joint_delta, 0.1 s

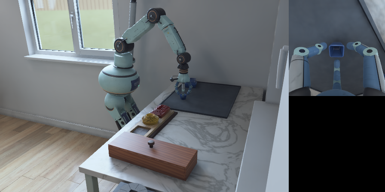R joints 12 41 99 1 33 -119, 490 -110 49, 0 -1 -100, -29 96 -1, 58, tips 0 -37 147, 32 18 147, -32 19 147. Torso joints 282. Base. Camera 994 -1750 700, -41 84 -36, 90 43 -4

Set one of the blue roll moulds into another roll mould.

R501499504503491497499t500500500i500500500m500500500 B500500500
